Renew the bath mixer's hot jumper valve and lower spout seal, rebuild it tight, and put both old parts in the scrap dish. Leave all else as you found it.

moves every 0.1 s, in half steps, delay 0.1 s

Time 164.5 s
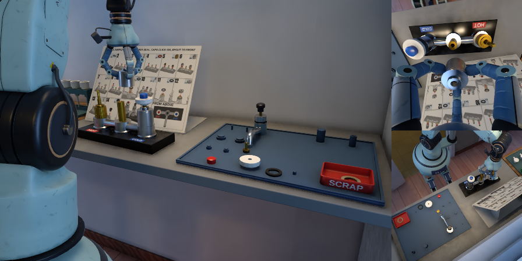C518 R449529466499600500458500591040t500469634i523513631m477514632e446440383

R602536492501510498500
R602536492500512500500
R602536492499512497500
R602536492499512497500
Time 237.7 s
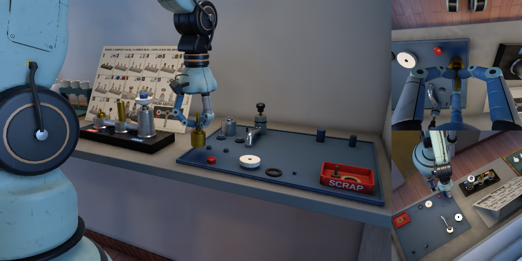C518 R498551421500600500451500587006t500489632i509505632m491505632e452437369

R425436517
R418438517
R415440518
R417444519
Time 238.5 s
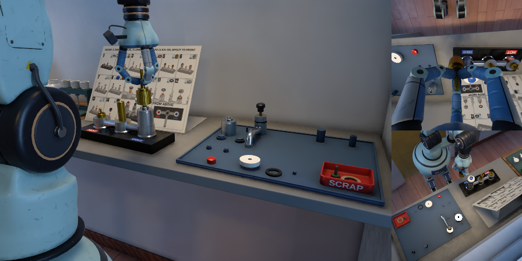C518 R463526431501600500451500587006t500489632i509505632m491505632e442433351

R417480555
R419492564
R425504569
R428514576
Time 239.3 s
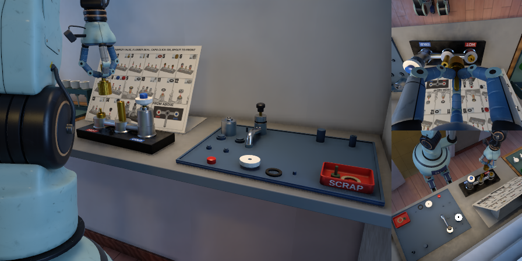C518 R431527459501600499451501587006t500489632i509505632m491505632e443437375

R461540547
R476540530
R489534515
R497526505
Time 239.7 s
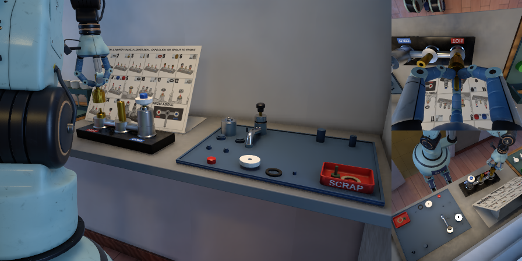C518 R423536468500600500451500587006t500489632i509505632m491505632e440442387

R500516500
R500510500i491494493m510494492
R500504500
hold
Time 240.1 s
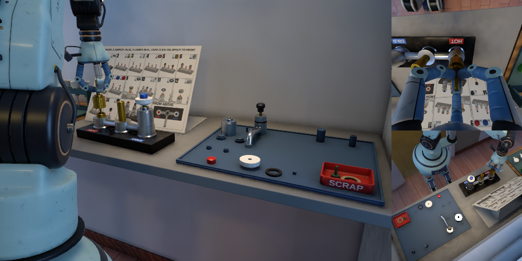C518 R423539469500600500451500587006t500489632i510505632m491505632e440443389

hold
R500506500
R500516500
R502522501
R502524501
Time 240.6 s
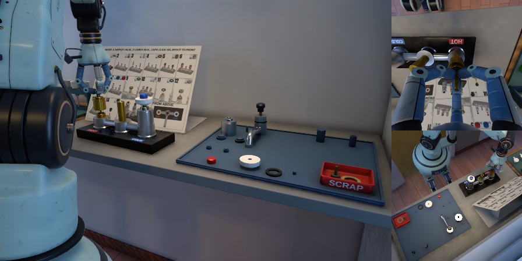C518 R423541469500600500451500587006t500489632i510505632m491505632e439443390

R500520500
R499516497
R500512500
R500508500
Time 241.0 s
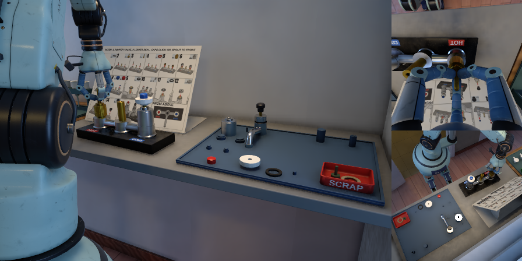C518 R423546469500600500451500587006t500489632i510505632m491505632e439444391

R500504500
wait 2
R500502500t500503498i495497497m505497497
Rt500500501i499500500m501500500
Rt500498500i502501500m498501500
Rt500496500i504502500m496502500
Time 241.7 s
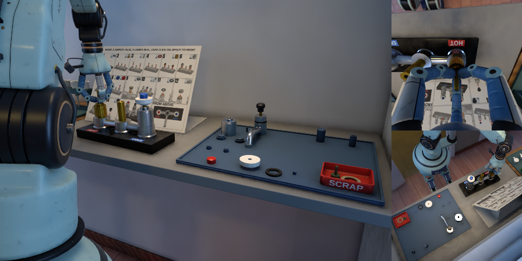C518 R423547469500600500451500587007t500488632i510505632m490506632e439444392

Rt500489501i509505500m490505500
Rt500479500i518511500m482510500
Rt500484500i514509500m486508500
Rt500491499i509506500
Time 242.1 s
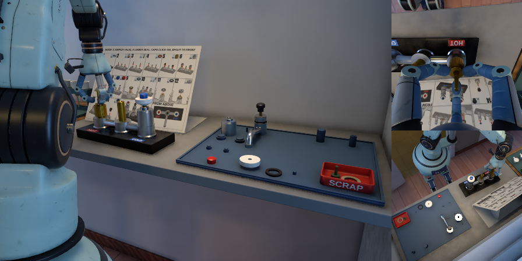C518 R423547469500600500451500587035t500473633i522512632m478512632e439444392

Rt500499500m497502500
hold
R500506500
R500514500
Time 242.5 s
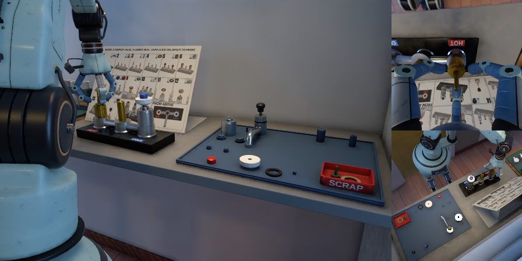C518 R423547469500600500451500587046t500469633i527516632m473515632e439444392

R500522500
R501524498
R499522497
R498516499
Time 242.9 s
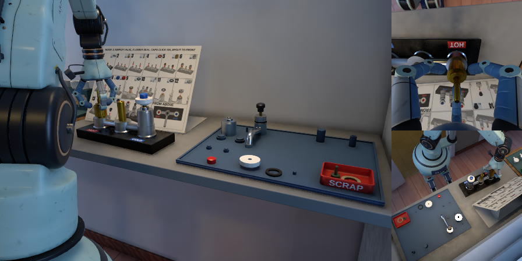C518 R423552468500600500451500587046t500469633i527516632m473515632e439445394

R500510500
hold
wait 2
Rt500504500i496498501m504498501
hold
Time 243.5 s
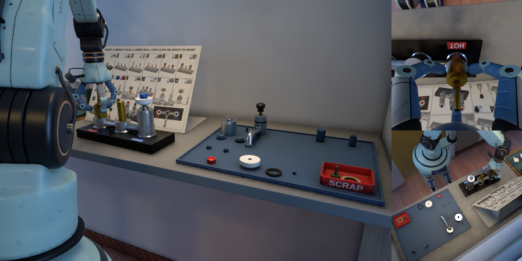C518 R423554468500600500451500587046t500469633i527516632m473515632e439446395

Rt500503500i496498500m504498500
Rt500505500i495497500m505497500
Rt500505500i495497500m505497500
hold
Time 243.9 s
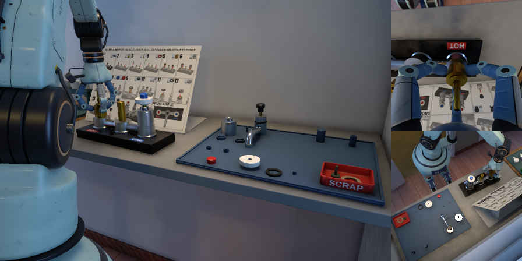C518 R423554468500600500451500587037t500473633i523513633m477513633e439446394

Rt500501499i497498498m504498498
Rt500506496i490494493m511494493
Rt500511493i484491488m517490488
Rt500512492i482490487m518490487
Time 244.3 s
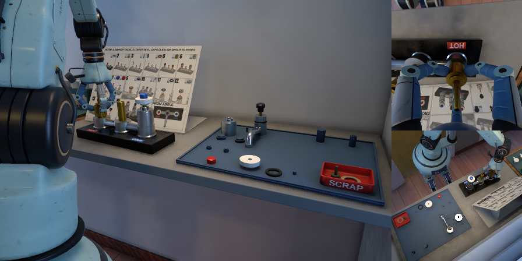C518 R423554468500600500451500587032t500476632i521512632m479512633e439446394

R500500500500524500500t500511493i483491488m517490488
R500498500500568500500i483491489
R500498500500596500500
R500498500500606500500
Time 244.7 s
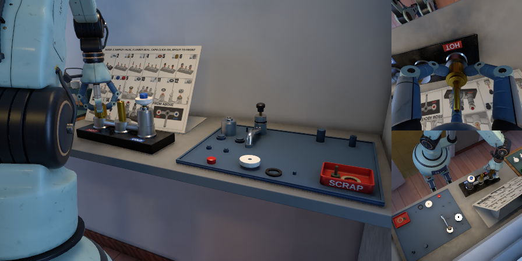C518 R423554468500600500482500598031t500476632i520511632m480512632e439446395

R500498500500606500500
R500498500500606500500
R498498499500608500500
R498498499500606500500
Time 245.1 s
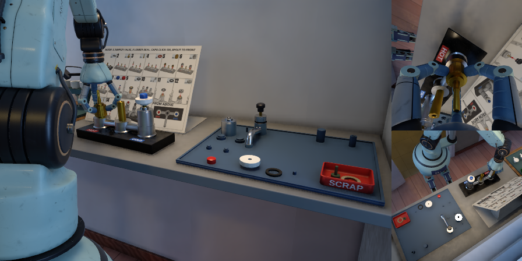C518 R423554468500600500559500581031t500476632i520512632m479511632e439446395

R498498499500606500500
R498498499500606500500
R498498499500606500500
R498498499500606500500
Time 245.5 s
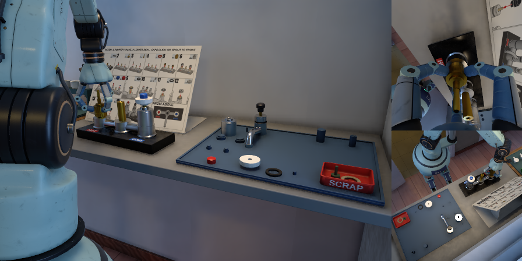C518 R423554468500600500599500514031t500476632i520512632m479512632e439446395

R498498499500606500500
R498498499500606500500
R498498499500606500500
R498498499500606500500
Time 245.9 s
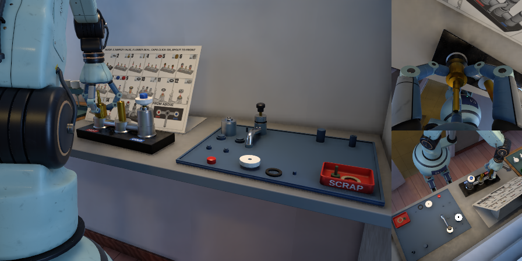C518 R423554468500600500579500438031t500476632i520512632m480512632e439446395

R498498499500584500500
R498498499500540500500
hold
hold
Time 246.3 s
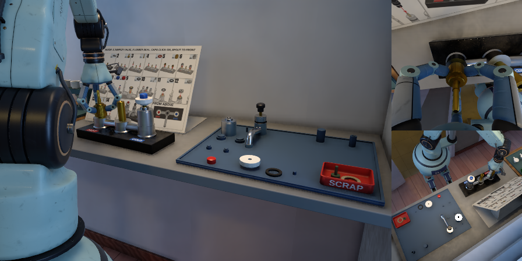C518 R423554468500600500541500409031t500476632i520511632m480511632e439446395

Rt500509495i487493492m513492491
R498498499500496500500t500503499i495497498m505497498
Rt500499500i501500500m499500500
R499498502500488500500t500497500i503501500m497502500
R499500502500454500500t500495500i504502500m496503500
